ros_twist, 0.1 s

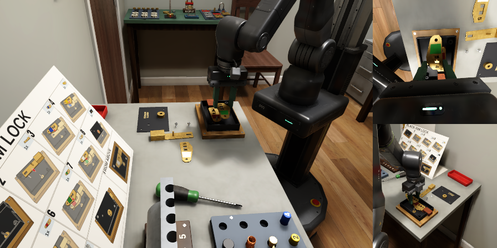R 428 -45 82, 0 -1 -100, 88 -48 0, 39. Base. Camera 942 434 489, -50 -65 -58, -81 59 3

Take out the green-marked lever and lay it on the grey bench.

twist: {linear: {x: 0.027, y: 0.243, z: -0.012}, angular: {x: 0.00, y: 0.00, z: 0.00}}
gripper: {position: 0.031}
cmd_vel: {linear: {x: 0.000, y: 0.000}, angular: {z: 0.00}}
